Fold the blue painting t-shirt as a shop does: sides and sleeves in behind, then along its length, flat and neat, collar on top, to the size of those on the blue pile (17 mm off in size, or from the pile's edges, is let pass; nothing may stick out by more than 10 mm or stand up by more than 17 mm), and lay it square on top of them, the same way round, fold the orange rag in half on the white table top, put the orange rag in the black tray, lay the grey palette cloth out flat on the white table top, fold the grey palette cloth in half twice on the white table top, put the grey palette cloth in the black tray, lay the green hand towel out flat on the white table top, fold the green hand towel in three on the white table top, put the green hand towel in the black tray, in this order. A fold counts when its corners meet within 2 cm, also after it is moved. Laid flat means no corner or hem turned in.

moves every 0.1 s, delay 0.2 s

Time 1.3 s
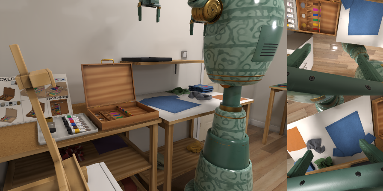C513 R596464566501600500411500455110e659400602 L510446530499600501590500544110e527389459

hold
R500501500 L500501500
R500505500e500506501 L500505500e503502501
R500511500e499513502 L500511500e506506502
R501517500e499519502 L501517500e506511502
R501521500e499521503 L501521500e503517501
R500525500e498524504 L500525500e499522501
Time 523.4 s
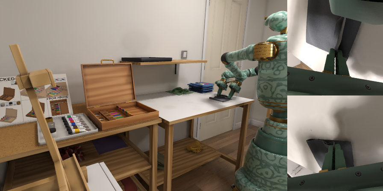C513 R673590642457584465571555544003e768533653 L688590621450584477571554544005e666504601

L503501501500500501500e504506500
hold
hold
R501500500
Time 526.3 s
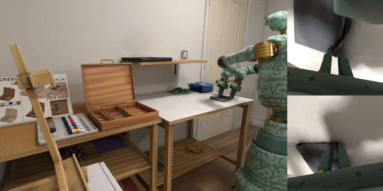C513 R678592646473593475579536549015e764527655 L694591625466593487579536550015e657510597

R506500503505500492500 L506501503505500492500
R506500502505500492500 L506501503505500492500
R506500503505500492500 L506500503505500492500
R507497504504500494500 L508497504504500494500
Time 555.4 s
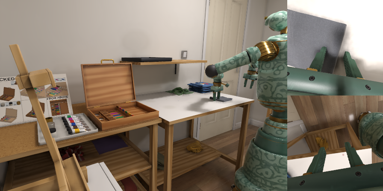C513 R747573657495599509552510415046e821502660 L660593620506600504415507447042e621524556

L502500501499500501496
L503501501
L503500501499500501496
L503500502
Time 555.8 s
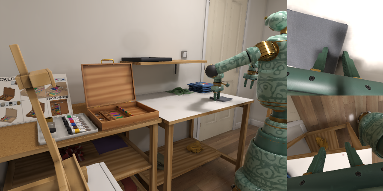C513 R747573657495599509552510415046e821502660 L660593620505600503415506447034e621524557

L502501502499500501496
L502501501
L502501501500500501496
L503501501500500502500
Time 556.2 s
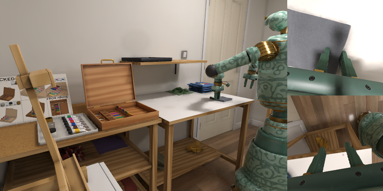C513 R747573657495599509552510415046e821502660 L661593621504600502415505447026e622524559

L503501501499500502496
L504501502
L504501502500500500496
L504501501500500500500
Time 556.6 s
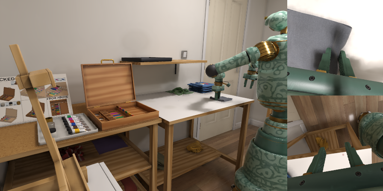C513 R747573657495599509552510415046e821502660 L662593621502600501415502447020e623524560

L503501500500500500496
hold
L501501500500500500496
hold
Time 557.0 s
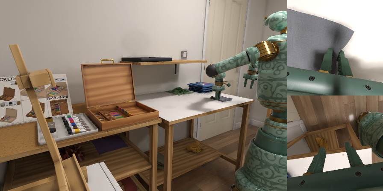C513 R747573657495599509552510415046e821502660 L663593622502600501415502447014e624524561

L501501501500501500497
hold
L501502500500500500497
hold
